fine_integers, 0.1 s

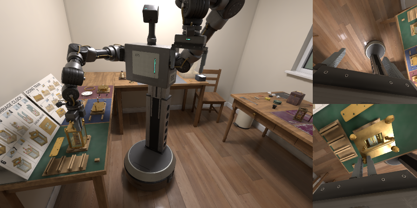R 626 -110 151, -1 1 -100, -86 -50 0, 13. L 424 375 514, 0 0 -100, 0 -100 0, 110. Base. Camera 1014 539 647, -80 -39 -46, -46 88 5
62644,-11048,15114,-27175,15638,158,1282,42447,37450,51393,31414,4,-1,11000,0,0,0

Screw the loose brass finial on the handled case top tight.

62586,-10994,15108,-21870,22584,215,0,42448,37483,51408,31410,5,7,11000,2,0,5
